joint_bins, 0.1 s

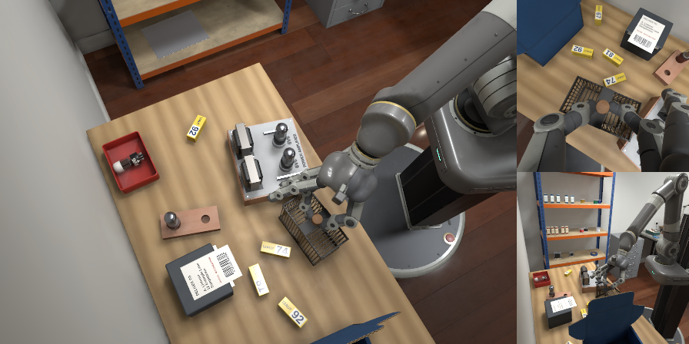R joints -9 5 12 139 52 17 3, 473 222 132, 36 37 -86, 77 -64 4, 17, tips 0 -22 175, 30 105 171, 0 19 178, -30 102 173. Torso joints 694. Base. Camera 660 440 943, -7 -38 -92, -100 8 4

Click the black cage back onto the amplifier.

126 123 125 127 113 134 139 4 128 128 128 128 128 128 128 128 128 128 128 128 128 128 128 128
